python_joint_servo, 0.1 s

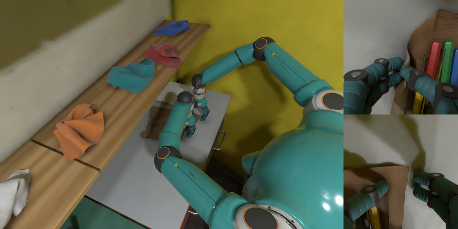R joints 112 55 -117 85 112 -56 -154, 543 -222 837, 0 1 -100, -96 -29 0, 32, tips 0 -25 145, 12 24 146, -12 24 146. L joints 91 13 -64 64 -109 90 84, 511 -83 846, 2 -3 -100, 96 29 1, 0, tips 0 8 146, 12 -6 147, -12 -5 148. Torso joints 452. Base. Camera 84 419 1659, 51 -49 -71, -74 -66 -7
right.servo_j([1.950, 0.956, -2.039, 1.479, 1.950, -0.971, -2.695])
right.gripper.move(0.032)
right.move_thumb(0.000, -0.025, 0.145)
right.move_index(0.012, 0.024, 0.146)
right.move_middle(-0.012, 0.024, 0.146)
left.servo_j([1.593, 0.235, -1.111, 1.122, -1.898, 1.577, 1.463])
left.gripper.move(0.000)
left.move_thumb(0.000, 0.008, 0.146)
left.move_index(0.012, -0.006, 0.147)
left.move_middle(-0.012, -0.005, 0.148)
torso.move(0.452)
base.move(0.000, 0.000, 0.000)

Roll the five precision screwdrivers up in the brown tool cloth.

right.servo_j([1.946, 0.955, -2.038, 1.473, 1.951, -0.970, -2.700])
right.gripper.move(0.026)
right.move_thumb(0.000, -0.021, 0.145)
right.move_index(0.012, 0.020, 0.146)
right.move_middle(-0.012, 0.020, 0.146)
left.servo_j([1.594, 0.234, -1.111, 1.121, -1.898, 1.577, 1.462])
left.move_thumb(0.000, -0.001, 0.142)
left.move_index(0.012, 0.000, 0.145)
left.move_middle(-0.012, 0.003, 0.144)
